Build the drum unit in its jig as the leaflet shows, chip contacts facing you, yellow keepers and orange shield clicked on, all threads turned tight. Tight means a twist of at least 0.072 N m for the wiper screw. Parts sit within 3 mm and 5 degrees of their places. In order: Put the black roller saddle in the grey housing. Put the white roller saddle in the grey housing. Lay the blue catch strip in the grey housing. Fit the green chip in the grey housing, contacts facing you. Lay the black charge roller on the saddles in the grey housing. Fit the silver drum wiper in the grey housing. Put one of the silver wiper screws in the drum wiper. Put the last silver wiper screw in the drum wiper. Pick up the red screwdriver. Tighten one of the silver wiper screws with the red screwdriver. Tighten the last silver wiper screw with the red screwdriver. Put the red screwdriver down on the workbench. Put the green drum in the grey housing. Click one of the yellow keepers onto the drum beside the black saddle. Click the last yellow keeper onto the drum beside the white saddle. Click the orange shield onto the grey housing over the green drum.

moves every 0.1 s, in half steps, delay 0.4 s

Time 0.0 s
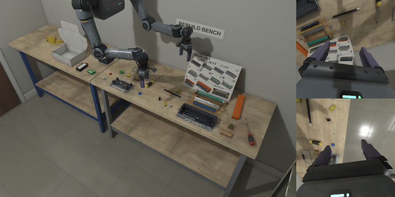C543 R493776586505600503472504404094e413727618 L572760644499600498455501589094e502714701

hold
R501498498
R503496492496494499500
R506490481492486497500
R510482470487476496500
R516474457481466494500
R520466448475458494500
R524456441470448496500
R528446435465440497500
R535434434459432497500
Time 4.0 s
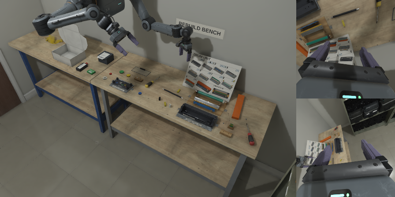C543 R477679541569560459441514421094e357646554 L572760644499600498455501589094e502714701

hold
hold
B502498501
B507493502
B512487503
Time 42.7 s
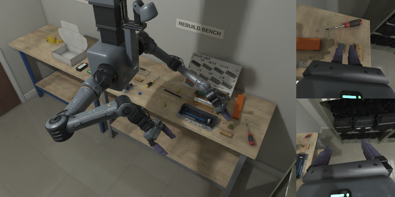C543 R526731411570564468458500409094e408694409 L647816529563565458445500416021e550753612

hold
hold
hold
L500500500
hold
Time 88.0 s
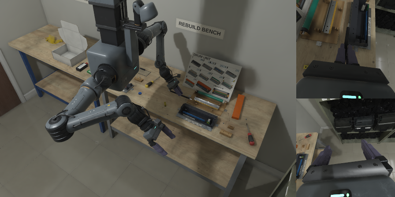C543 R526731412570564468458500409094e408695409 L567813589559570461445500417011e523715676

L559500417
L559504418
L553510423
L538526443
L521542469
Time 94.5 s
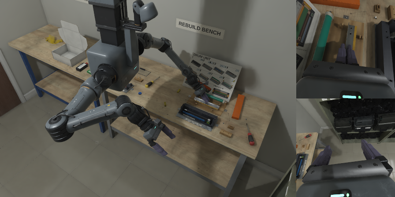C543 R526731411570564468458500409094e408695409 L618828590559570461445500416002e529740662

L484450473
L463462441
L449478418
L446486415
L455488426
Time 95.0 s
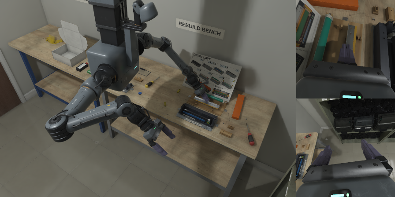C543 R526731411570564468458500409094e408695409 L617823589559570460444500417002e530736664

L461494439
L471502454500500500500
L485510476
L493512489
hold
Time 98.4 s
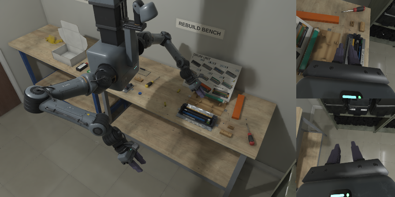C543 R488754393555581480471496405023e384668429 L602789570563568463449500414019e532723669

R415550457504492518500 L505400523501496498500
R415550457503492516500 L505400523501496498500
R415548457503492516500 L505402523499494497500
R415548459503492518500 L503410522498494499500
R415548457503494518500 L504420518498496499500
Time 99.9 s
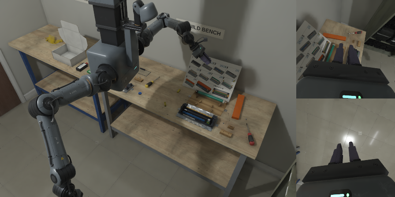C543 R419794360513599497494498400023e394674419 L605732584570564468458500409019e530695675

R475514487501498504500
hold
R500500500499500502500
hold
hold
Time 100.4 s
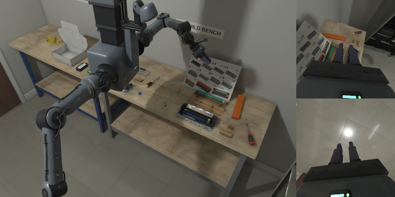C543 R400804351501600500500500400023e400686413 L605732584570564468458500409019e530695675

hold
B500501506
B501503516
L502498501 B503505527
B503507536
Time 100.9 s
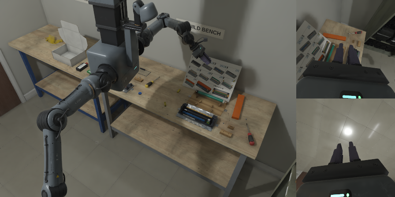C543 R399805351500600500500500400023e400687413 L605732584570564468458500409019e530695675

B504509546
B504511555
B505513562
B505514567
B505514572
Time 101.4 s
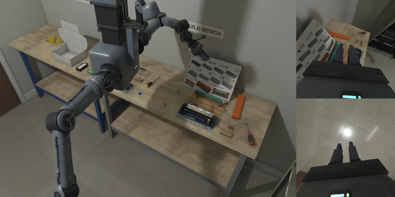C543 R420804348500600500510500400023e419687410 L603732600572564475467500406019e518696685

B506515575
B506515577
B505515576
B505515574
B505514571
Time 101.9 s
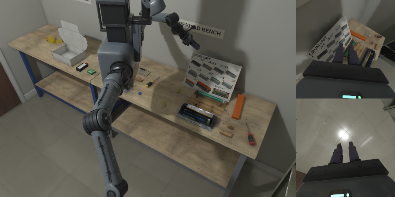C543 R471805351500600500532500405023e453687411 L592731638576564492489500401019e493695700

B505513566
B505512560
B504511552
B504509543
B503506534
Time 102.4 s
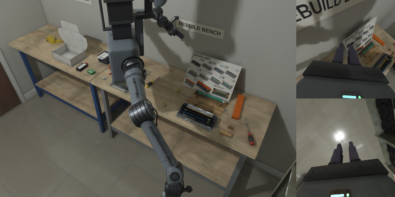C543 R539805375500600500560500420023e506687427 L564731685575564516521500402019e446695713

B502504524
B501502513
B501501505
B502500508
B504500519
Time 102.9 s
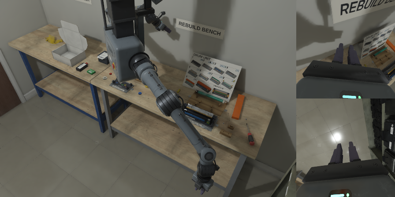C543 R571805396500600500573500432023e528687440 L542731706571564529537500407019e424695713

B506500531
B509500541
B511500550
B513500558
B514501564
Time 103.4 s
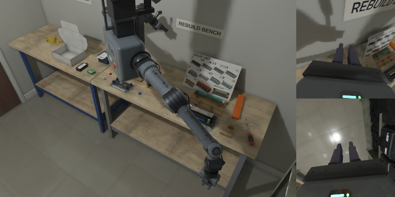C543 R579805401500600500576500435023e533687443 L537732709570564532541500409019e420696712

B515501569
B516501574
B516501576
B516500577
B516500576
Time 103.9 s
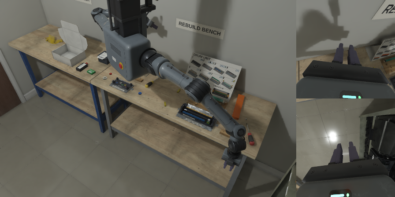C543 R617805431500600500587500452023e564687462 L513732724562564545559500419019e398695703

B516501574
B515501570
B514501564
B512501557
B511500550
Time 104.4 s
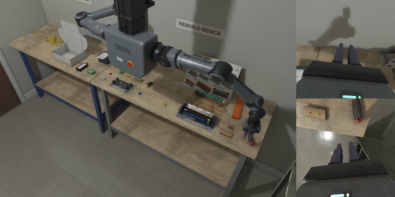C543 R662805492500600500598500482023e604687509 L471732737544564563582500442019e366695678

B509500541
B506500530
B504500520
B502500510
hold
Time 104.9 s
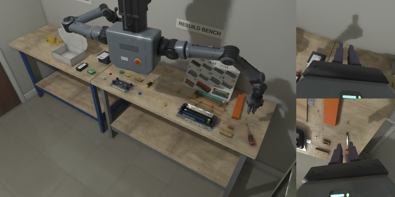C543 R681805542500600500600500505023e620687543 L439731738529564571593500462019e351695658

hold
hold
hold
R501530498
R499562496
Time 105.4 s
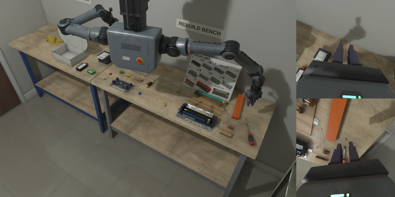C543 R684805554500600500600500510023e622687550 L432732737525564572594500467019e349696654

R497578495
R499576496
R499566496
R499552496500502500500
R501538498
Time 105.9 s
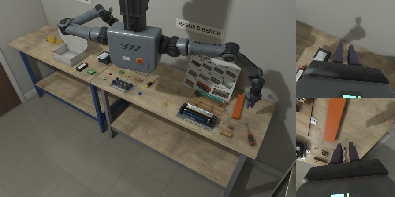C543 R684814553500600500600500510023e623696552 L432732737525564572594500467019e349696654

R501526498
hold
R500502500
hold
hold
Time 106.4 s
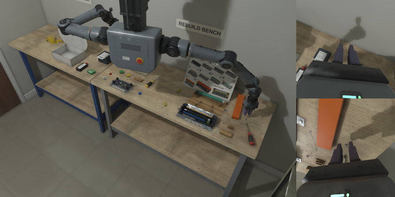C543 R684829553499600500600501509023e623709555 L432732737525564572594500467019e349696654

hold
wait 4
R501518498
R499536496500502500500
R497538497
R500528500
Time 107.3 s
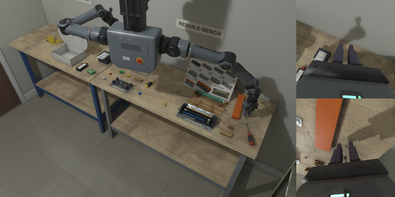C543 R684829552500600500600500509023e623709555 L432732737525564572594500467019e349696654

R502514501
hold
R500504500
hold
R500504500500500500495
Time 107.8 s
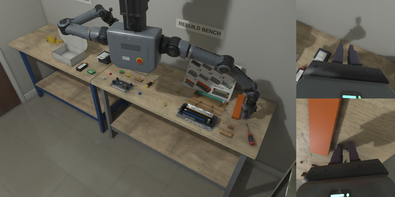C543 R683837552499600500600501508023e622718557 L432732737525564572594500467019e349696654

hold
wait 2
R498504499500500500495
hold
R497504501500500500496
hold
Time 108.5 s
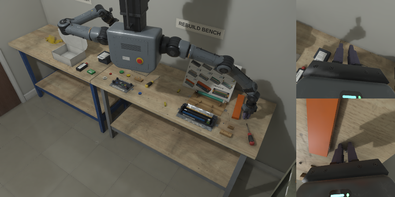C543 R684837552500600500600500508017e622718557 L432732737525564572594500467019e349696654

R497504501500500500497
hold
R498500499
R498478499
R500448500
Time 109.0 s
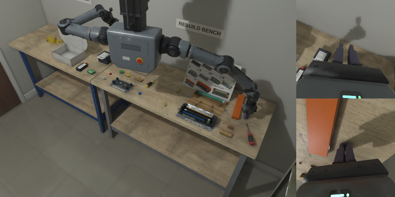C543 R684837552500600500600500508008e622718557 L432732737525564572594500467019e349696654

R503424499
R500418500
R499426502
R500442500
R498470499
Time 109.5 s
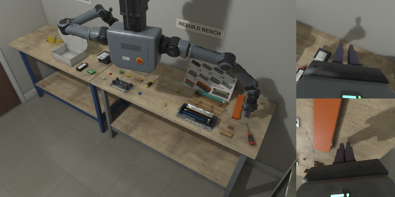C543 R684829552500600500600500508008e623711555 L432732737525564572594500467019e349696654

R498492499
hold
hold
hold
hold
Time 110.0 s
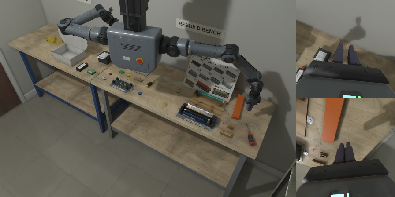C543 R683814552500600500600500508008e623694551 L432732737525564572594500467019e349696654

B499500496
B495500485
B491501469
B487501454
B483502443
B481502436
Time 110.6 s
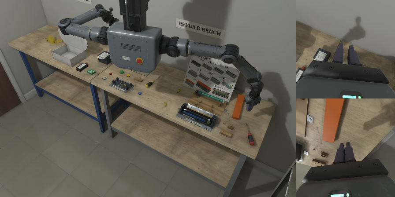C543 R682814548500600500600500506008e622694548 L435731737526564572594500465019e350696656

B480502432
B481502434
B483502439
B485502448
B489501461
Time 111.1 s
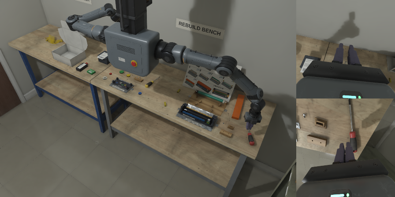C543 R664814495500600500599500484008e605694510 L464732735542564564584500445019e364696675

B493500476
hold
hold
hold
hold
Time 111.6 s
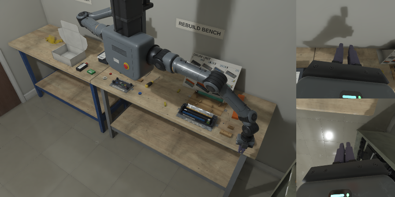C543 R641814458500600500594500466008e586694482 L487732729552564556573500431019e377696688

hold
hold
R498500506503500499500
R492500537513502494500
R482500572523504487500
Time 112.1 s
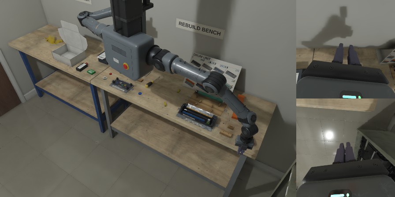C543 R641814458500600500594500467008e586694482 L487732730552564556573500431019e377696688

R475500593532508481500
R472498602536508480500
R473496607539508479500
R472494609539508479500
R473496607539508479500
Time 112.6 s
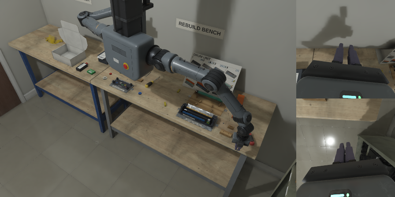C543 R639814469507599512593497464008e584689481 L487732730552564556573500431019e377696688

R473494605539508479500
R473494605538506481500
R472494604538504481500
R472494604540504482500
R472492604539504484500
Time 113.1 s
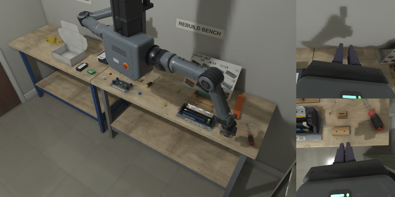C543 R631813501531583546589493454008e579685477 L487732730552564556573500431019e377696688

R472492604539504484500
R470492602539504484500
R472496596537504483500
R475504587535504484500
R481522563525504489500
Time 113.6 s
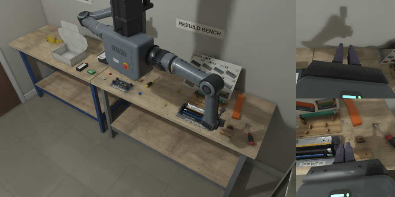C543 R623811531545555570585496448008e583699480 L487732730552564556573500431019e377696688

R488538536515502494500
R497536514508500496500
R501528503e488536504
R500514500e492514497
R498506499
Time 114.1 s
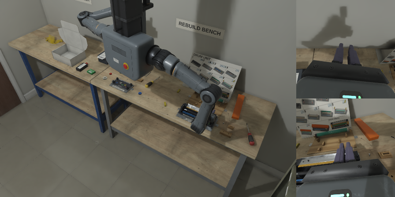C543 R618814550553530579583500445008e587719488 L487731730552564556573501431019e377696688

R502500501
hold
hold
hold
hold
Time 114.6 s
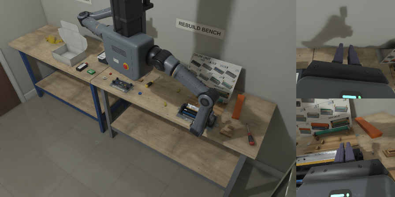C543 R618819551553528580583500445008e585728490 L487732730552564556573500431019e377696688

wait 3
R500502500
R500506500
R500508500
R500508500e491506495
R500508500
R498510499
R498514499
